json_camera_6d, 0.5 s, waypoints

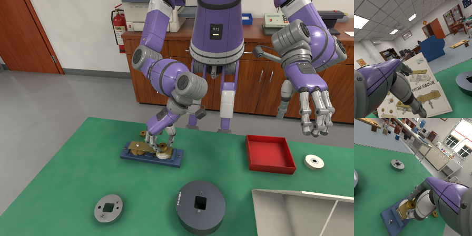R -48 91 625, 4 76 65, -96 21 -18, 23, tips 15 26 125, 24 63 126, 7 64 125, -10 40 66. L 272 9 444, -4 96 27, 0 -27 96, 96, tips 15 12 123, 21 -106 124, 4 -106 125, -13 -107 122. Base. Camera 534, -5 -76 -65
{"right": {"position": [-0.048, 0.091, 0.625], "rotation": [0.272, 0.614, -0.741, -0.961, 0.205, -0.184], "gripper": 0.023, "thumb": [0.015, 0.026, 0.125], "index": [0.024, 0.063, 0.126], "middle": [0.007, 0.064, 0.125], "ring": [-0.010, 0.040, 0.066]}, "left": {"position": [0.272, 0.009, 0.444], "rotation": [-0.999, -0.034, -0.007, 0.002, -0.270, 0.963], "gripper": 0.096, "thumb": [0.015, 0.012, 0.123], "index": [0.021, -0.106, 0.124], "middle": [0.004, -0.106, 0.125], "ring": [-0.013, -0.107, 0.122]}, "base": [0.000, 0.000, 0.000]}

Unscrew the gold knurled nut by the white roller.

{"right": {"position": [-0.048, 0.091, 0.624], "rotation": [0.947, 0.171, -0.271, -0.317, 0.626, -0.713], "gripper": 0.005, "thumb": [0.016, 0.041, 0.120], "index": [0.023, 0.054, 0.123], "middle": [0.006, 0.056, 0.123], "ring": [-0.010, 0.040, 0.062]}, "left": {"position": [0.272, 0.009, 0.444], "rotation": [-0.999, -0.034, -0.007, 0.002, -0.270, 0.963], "gripper": 0.096, "thumb": [0.015, 0.012, 0.123], "index": [0.021, -0.106, 0.124], "middle": [0.004, -0.106, 0.125], "ring": [-0.013, -0.107, 0.122]}, "base": [0.000, 0.000, 0.000]}
